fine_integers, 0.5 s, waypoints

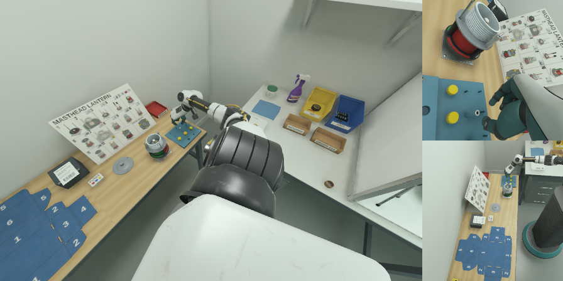R 432 -570 892, 16 -14 -98, 78 62 4, 11, tips 15 28 124, 15 66 125, 7 43 74, -10 40 66, -21 39 59. Base. Head -69 54. Camera 17 -75 1553, 22 -55 -81, -93 -37 0
43184,-56983,89244,12863,26349,-786,1128,1549,2823,12384,1517,6567,12550,650,4335,7395,-985,3976,6622,-2149,3914,5938,0,0,0,-11960,9404

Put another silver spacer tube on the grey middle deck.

43289,-56985,84645,12891,26381,-813,1226,1537,2819,12384,1502,6543,12543,568,4369,7409,-987,3981,6637,-2085,3878,5957,-6,-6,1,-11948,9396
